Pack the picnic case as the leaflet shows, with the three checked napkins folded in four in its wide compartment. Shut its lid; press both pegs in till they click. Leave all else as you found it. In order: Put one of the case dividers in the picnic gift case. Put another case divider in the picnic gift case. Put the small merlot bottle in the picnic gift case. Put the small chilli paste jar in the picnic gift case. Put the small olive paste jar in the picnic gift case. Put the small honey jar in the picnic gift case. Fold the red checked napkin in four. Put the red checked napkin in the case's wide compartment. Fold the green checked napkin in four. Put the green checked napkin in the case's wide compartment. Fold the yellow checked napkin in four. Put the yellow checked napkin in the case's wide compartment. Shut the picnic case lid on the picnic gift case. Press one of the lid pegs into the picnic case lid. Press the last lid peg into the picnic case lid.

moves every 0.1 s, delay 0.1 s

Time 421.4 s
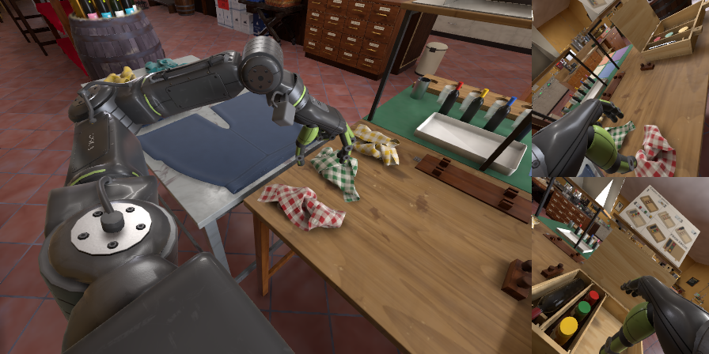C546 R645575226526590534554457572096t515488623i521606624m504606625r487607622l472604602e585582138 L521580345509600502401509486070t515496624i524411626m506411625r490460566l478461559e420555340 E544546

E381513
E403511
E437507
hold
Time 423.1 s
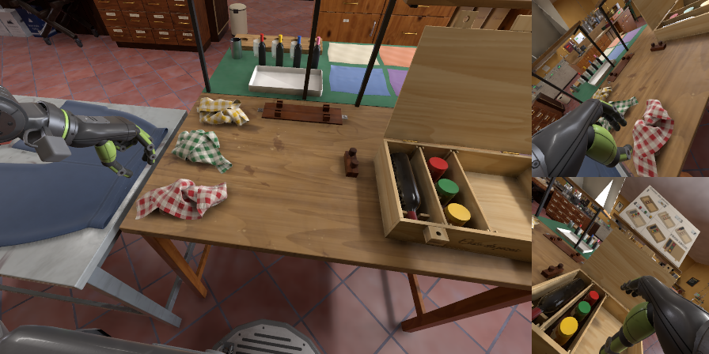C550 R621574313501590543501457590096t515488623i521606624m504606625r487607622l472604602e624581207 L430591334503600504442506419029t515477625i524433626m506433625r490460566l478461559e367548255 E508550

L473540492498489502500t500496499i499504499m500503499
L478542492497491502500t500497500i500503500m500503500
L486539494498494501500t500494498i500504499m500503499
L494535498499496501500t500499500i501500500m500500501
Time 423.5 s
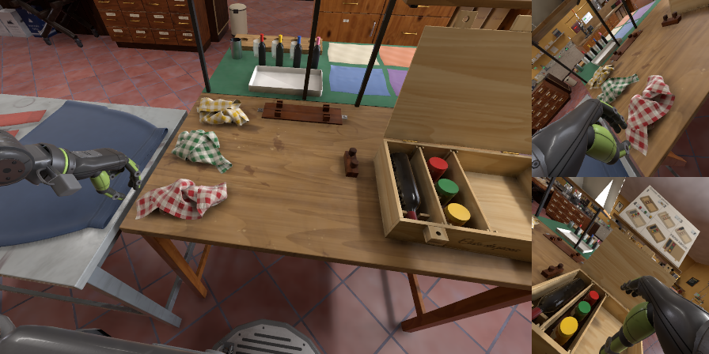C550 R621574313501590543501457590096t515488623i521606624m504606625r487607622l472604602e624581208 L419608330501600501455501411019t515470624i523437625m506436625r490460566l478461559e366543247 E508550

L498527500t500495499i500503499m500503499r500500499l500500499
L500519500t500502501i500498500m500499500r500500501l501500500
L500509500m500499500
L500502500r500500501l500500501
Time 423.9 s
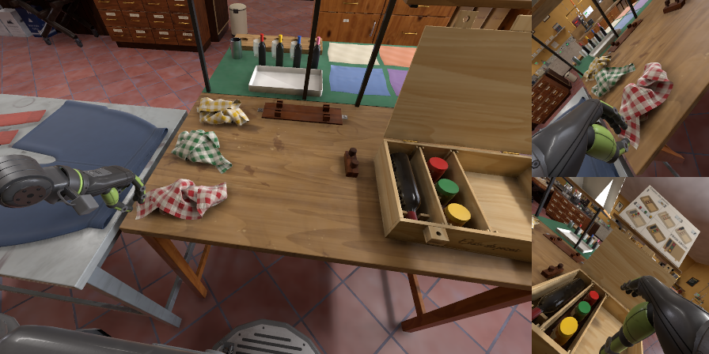C550 R621574313501590543501457590096t515488623i521606624m504606625r487607622l472604602e624581207 L418619329500600500457500410015t515468624i524438625m506438625r490460566l479461559e366544249 E508550

hold
hold
L500505500
L500510500
L500512500
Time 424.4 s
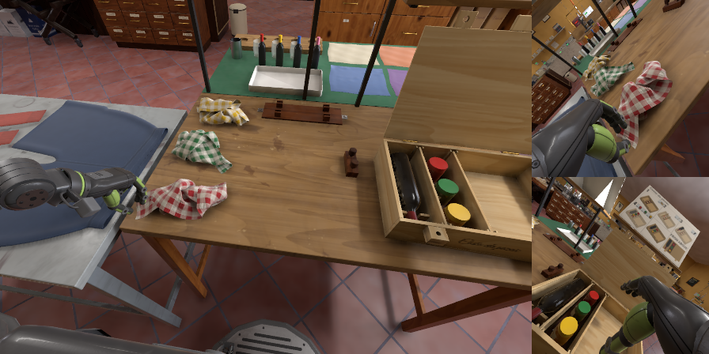C550 R621574313501590543501457590096t515488623i521606624m504606625r487607622l472604602e624581208 L418621329500600500457500410018t515469624i524436625m506437625r490460567l478461560e366545250 E508550

L500511500
L500507500
hold
hold
